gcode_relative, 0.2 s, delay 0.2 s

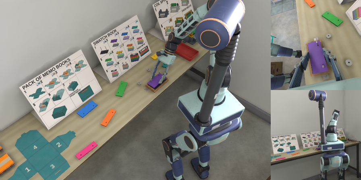R 401 115 55, -18 50 -84, 94 35 1, 57. Base. Camera -588 758 1292, 59 -29 -76, -45 -89 -1

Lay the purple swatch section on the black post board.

G91 G1 X0.0 Y0.0 Z-0.9 A0.1 B0.1 C-0.2 S71.7
